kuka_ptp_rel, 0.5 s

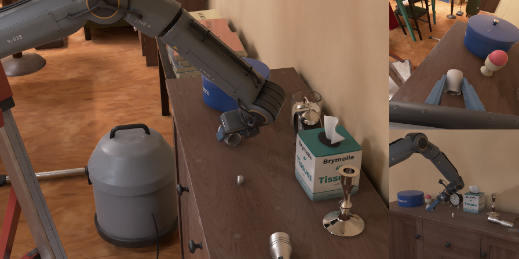R joints -35 61 73 43 74 43, 463 519 22, -62 37 -69, 51 86 0, 42. Torso joints 624. Camera 1292 -695 903, -53 68 -51, 80 60 -4

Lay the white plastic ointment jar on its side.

GRIP(57.6)
